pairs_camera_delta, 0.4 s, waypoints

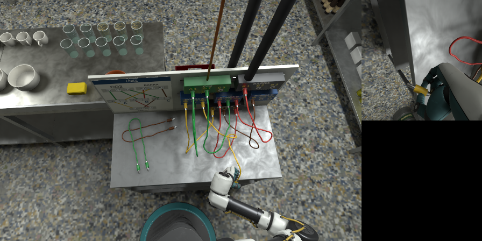R 273 298 1054, 75 47 47, -23 -48 85, 3, tips 18 34 105, 18 59 108, 6 46 62, -10 44 56, -22 42 51. Base. Camera 2003, -1 -36 -93

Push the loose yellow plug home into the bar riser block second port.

position x=-5 y=-9 z=-1 rotation rx=+19.8 ry=+4.4 rz=+22.8 grip=-3 thumb thumb_x=+0 thumb_y=+10 thumb_z=-5 index index_x=+2 index_y=-12 index_z=-6 middle middle_x=+0 middle_y=+0 middle_z=+0 ring ring_x=+0 ring_y=+0 ring_z=+0 little little_x=+1 little_y=+0 little_z=+0 | base forward=+0 left=+0 turn_left=+0.0
